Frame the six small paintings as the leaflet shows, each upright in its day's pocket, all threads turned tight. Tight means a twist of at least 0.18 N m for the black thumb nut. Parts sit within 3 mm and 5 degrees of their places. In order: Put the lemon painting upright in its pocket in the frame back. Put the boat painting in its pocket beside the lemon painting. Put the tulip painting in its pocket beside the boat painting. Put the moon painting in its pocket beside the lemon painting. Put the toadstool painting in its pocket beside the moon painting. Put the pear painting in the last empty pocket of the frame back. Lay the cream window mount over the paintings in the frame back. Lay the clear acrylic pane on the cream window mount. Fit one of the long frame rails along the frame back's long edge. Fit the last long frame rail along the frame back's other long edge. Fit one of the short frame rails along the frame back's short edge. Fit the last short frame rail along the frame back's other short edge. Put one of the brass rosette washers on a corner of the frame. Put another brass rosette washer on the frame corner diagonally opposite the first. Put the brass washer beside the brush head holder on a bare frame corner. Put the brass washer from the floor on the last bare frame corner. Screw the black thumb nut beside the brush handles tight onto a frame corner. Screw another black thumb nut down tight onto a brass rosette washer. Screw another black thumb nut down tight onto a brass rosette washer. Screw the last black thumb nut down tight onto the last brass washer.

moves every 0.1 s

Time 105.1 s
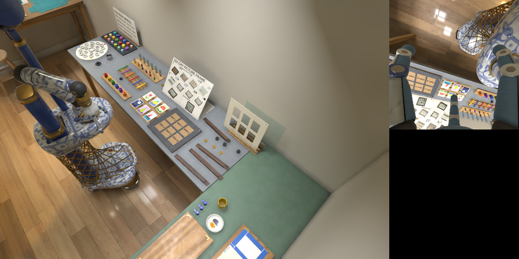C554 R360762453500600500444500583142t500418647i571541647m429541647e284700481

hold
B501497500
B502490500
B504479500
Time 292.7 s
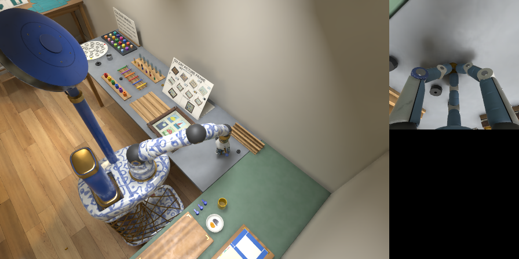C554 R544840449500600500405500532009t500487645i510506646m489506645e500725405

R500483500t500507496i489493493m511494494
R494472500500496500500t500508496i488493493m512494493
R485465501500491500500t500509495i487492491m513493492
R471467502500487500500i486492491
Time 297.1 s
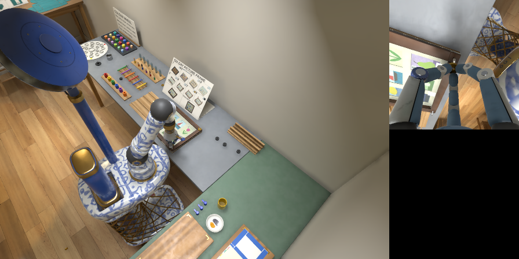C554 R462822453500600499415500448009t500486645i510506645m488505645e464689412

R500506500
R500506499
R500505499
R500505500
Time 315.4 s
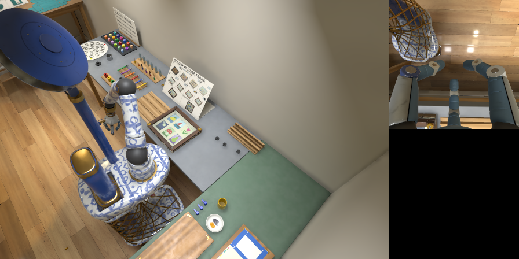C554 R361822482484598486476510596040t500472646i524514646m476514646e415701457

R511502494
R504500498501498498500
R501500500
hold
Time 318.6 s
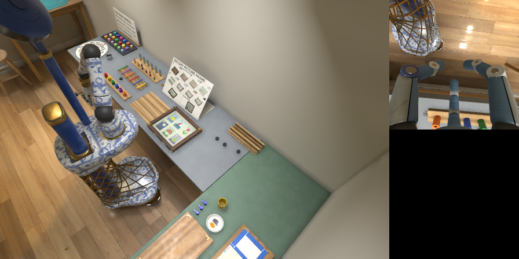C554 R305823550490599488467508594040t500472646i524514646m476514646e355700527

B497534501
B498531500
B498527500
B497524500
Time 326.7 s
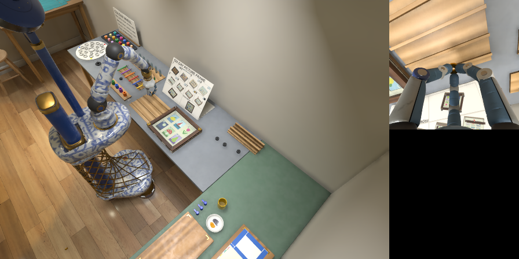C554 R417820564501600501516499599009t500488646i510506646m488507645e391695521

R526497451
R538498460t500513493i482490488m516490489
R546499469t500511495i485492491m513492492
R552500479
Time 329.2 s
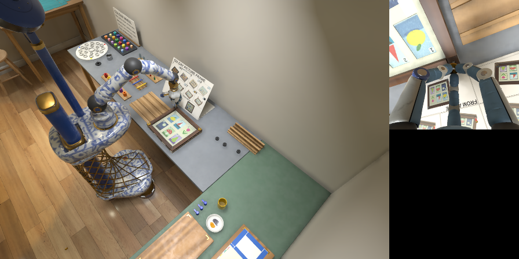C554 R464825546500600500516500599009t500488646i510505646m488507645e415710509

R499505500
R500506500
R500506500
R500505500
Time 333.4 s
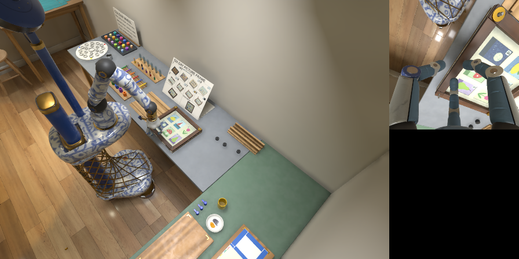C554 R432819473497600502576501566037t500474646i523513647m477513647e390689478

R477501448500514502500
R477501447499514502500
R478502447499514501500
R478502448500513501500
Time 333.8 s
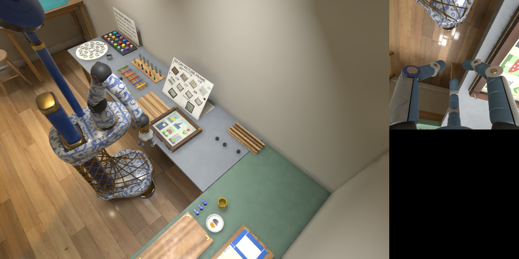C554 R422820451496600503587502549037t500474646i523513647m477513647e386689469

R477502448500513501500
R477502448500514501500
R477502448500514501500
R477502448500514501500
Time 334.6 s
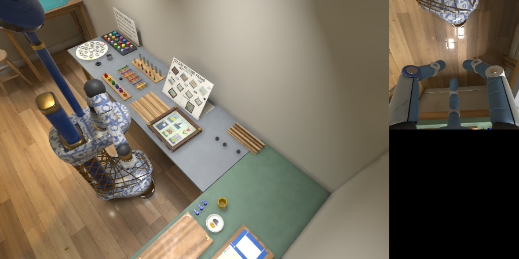C554 R403822408495600507599504511037t500474646i523513647m477513647e382696448

R483501460500511500500
R487501470500508500500
R492501483499504500500
R496500493
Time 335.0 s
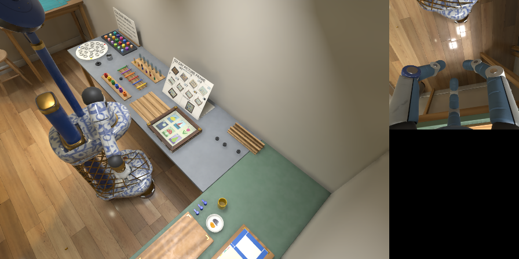C554 R397822395496600508600504499037t500474646i523513647m477513647e380700441

hold
hold
hold
B498500500
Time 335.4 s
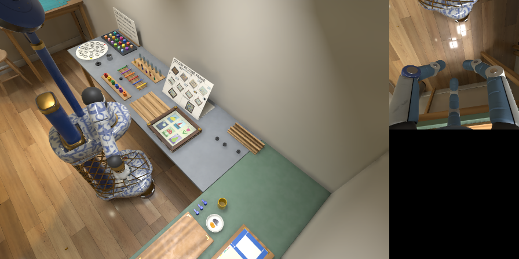C554 R397822394496600507600504499037t500474646i523513647m477513647e380700441

B493502500
R500500500 B486504500
B479506500
B473508500
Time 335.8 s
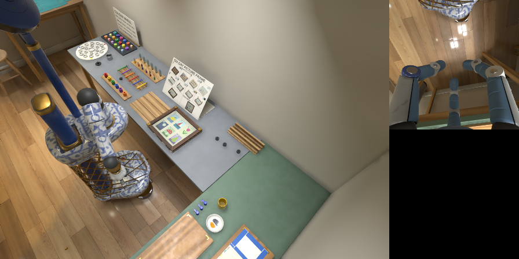C554 R390822392496600507600504499037t500474646i523513647m477513647e375700439

B466509499
B460511499
B454512499
B449514500
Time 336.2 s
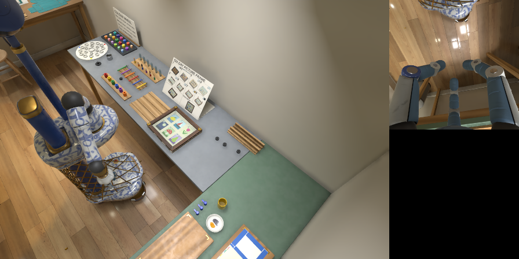C554 R376822387496600507600504499037t500474646i523513647m477513647e359700434

B444515500
B440517499
B437518499
B434519499
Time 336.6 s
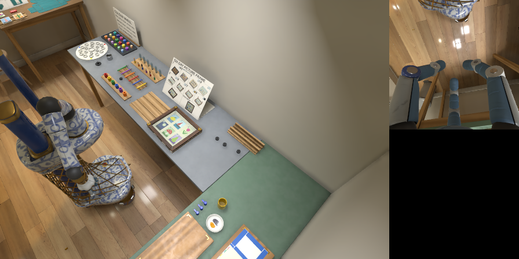C554 R348822378496600507600504499037t500474646i523513647m477513647e335700425

B432519499
B430519499
B429519499
B429519499
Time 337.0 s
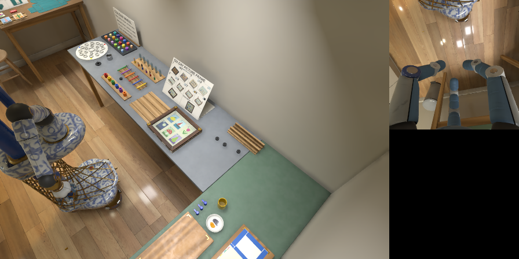C554 R319822368496600507600504499037t500474646i523513647m477513647e306700416

B431519499
B432519500
B434518500
B436518499
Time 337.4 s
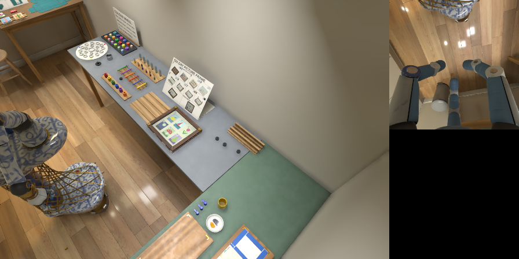C554 R291822358496600507600504499037t500474646i523513647m477513647e278700406

B441517499
B445515499
B449514499
B454512499
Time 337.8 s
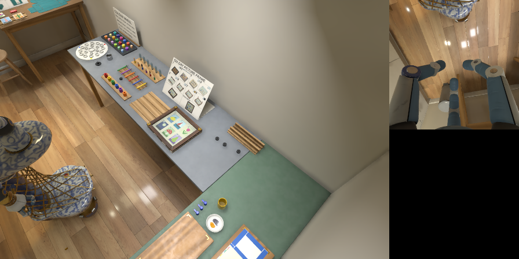C554 R268822351496600507600504498037t500474646i523513647m477513647e254700398

B460511500
B466509500
B472508500
B479506500
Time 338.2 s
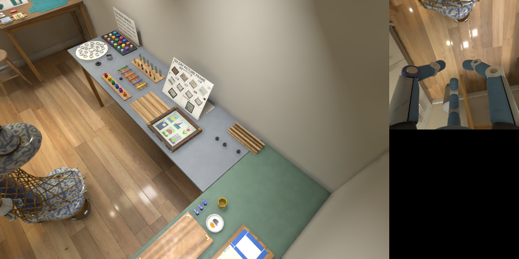C554 R255822346497600507600504498037t500474646i523513647m477513647e240700393

B486504500
hold
hold
hold
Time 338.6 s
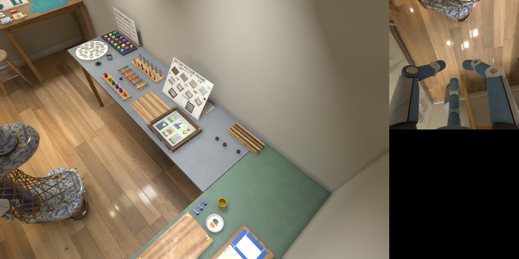C554 R253822345496600507600504498037t500474646i523513647m477513647e236700392

hold
hold
hold
R500502500
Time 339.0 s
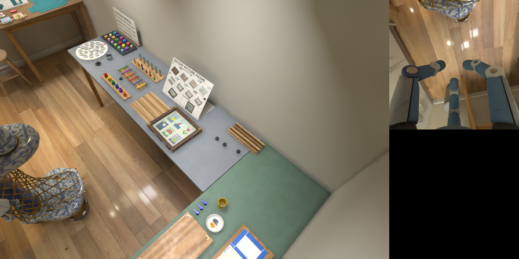C554 R253822345496600507600504498037t500474646i523513647m477513647e236700392

R500505500e500505500
R500509500e500510501
R500512500e500513501
R500515500e500515500
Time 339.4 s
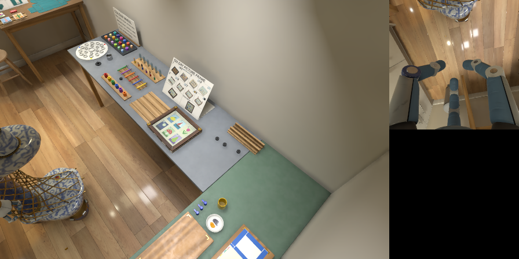C554 R253826345496600507600504498037t500474646i523513647m477513647e236703392

R500518500e500518500
R500521500e500521500
R500524500e500523499
R500527500e501524497
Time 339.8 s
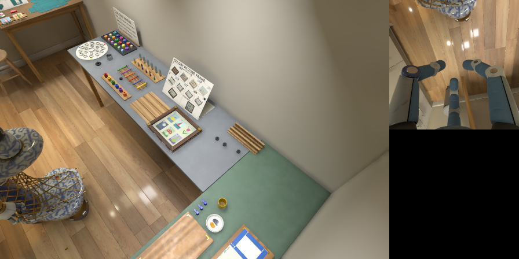C554 R253836345496600507600504498037t500474646i523513647m477513647e237712392

R500524500e501522499
R500521500e500521500
R500520500e499521501
R500522500e500522500
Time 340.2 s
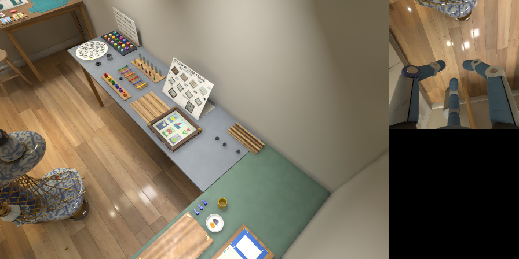C554 R253845345496600507600504498037t500474646i523513647m477513647e237721391

R501520500e500521501
R500521501e500521501
R500521500e500522500
R500521500e500521500
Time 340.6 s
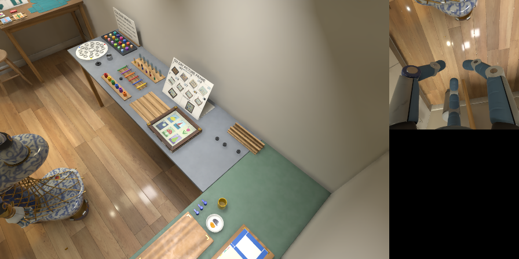C554 R253854346496600507600504498037t500474646i523513647m477513647e237731391

R500521500e500521499
R500519500e500520500
R500521500e500521500
R500521500e500521500
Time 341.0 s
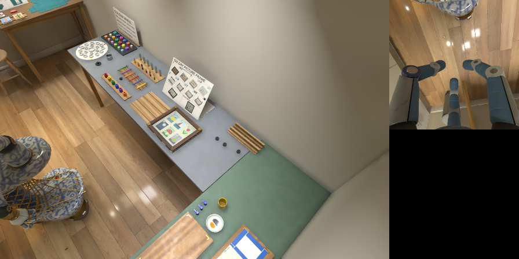C554 R253864346496600507600504498037t500474646i523513647m477513647e237739391

R500521500e500521500
R500520500e500520501
R500520500e500521501
R500522500e500522500
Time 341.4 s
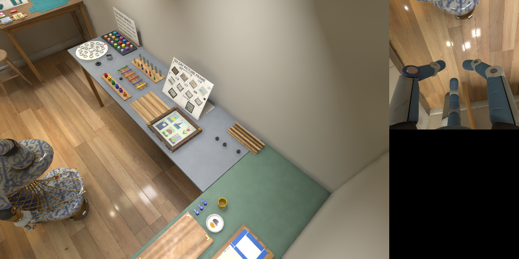C554 R253871345496600507600504498037t500474646i523513647m477513647e237748391

R500522500e500522500
R500521500e499521500
R500519500e499520501
R500521500e500521500
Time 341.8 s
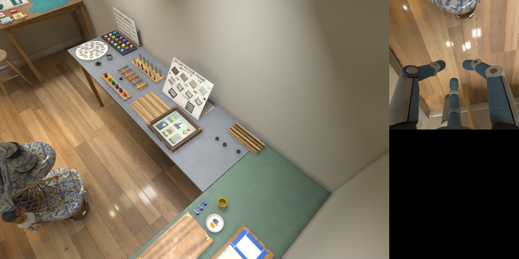C554 R253881345496600507600504498037t500474646i523513647m477513647e237757391

R500522500e500521500
R500521500e500521500
R500521500e500521500
R500520500e500521501
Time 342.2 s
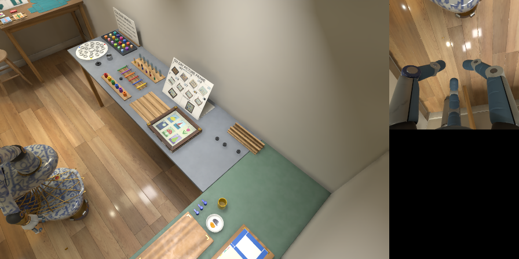C554 R253890345496600507600504498037t500474646i523513647m477513647e237766391

R500521500e500521501
R500521501e500521500
R500521500e500521499
R500521500e500521500
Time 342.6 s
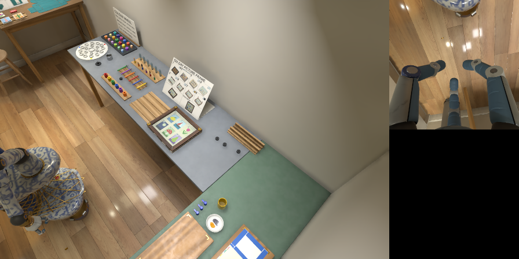C554 R253899345496600507600504498037t500474646i523513647m477513647e237775391

R500520500e500521501
R500521500e500521501
R500521500e500521500
R500522500e500521499
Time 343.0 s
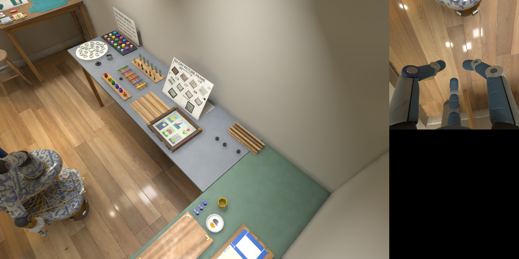C554 R253908345496600507600504498037t500474646i523513647m477513647e237784391

R500520500e500520500
R500520500e500520500
R500519500e500520501
R500518500e499520501
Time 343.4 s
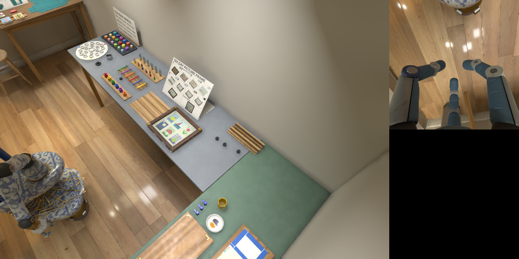C554 R253916345496600507600504498037t500474646i523513647m477513647e237792391

R500516500e498519503
R500513500e499516503
R500510500e500512501
R500507500e500507500
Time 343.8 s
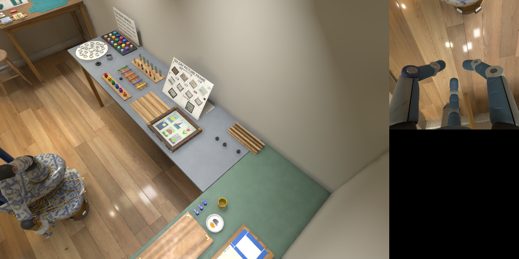C554 R253921345496600507600504498037t500474646i523513647m477513647e236799392

hold
hold
hold
hold
R500502500
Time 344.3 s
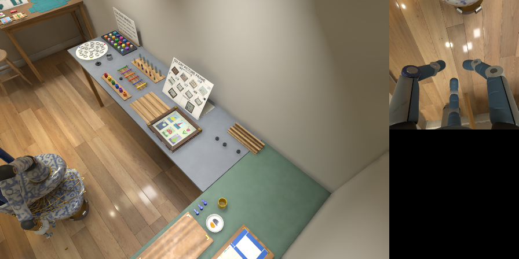C554 R253922345496600507600504498037t500474646i523513647m477513647e236800392

R500506500e500506500
R500513500e500514500
R500521501e500520500
R500526500e501524498
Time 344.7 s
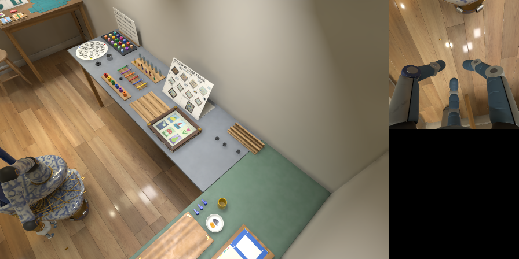C554 R253927346496600507600504498037t500474646i523513647m477513647e236805392

R500527500e501525497
R500524500e500523499
R500522500e500522500
R500522500e500522500
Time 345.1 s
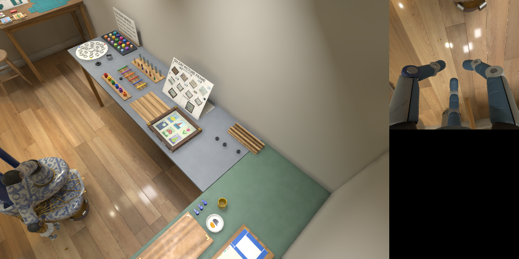C554 R253939346496600507600504498037t500474646i523513647m477513647e237815391

R501521500e500521500
R500519500e500520501
R500520500e500521501
R500518500e499520502
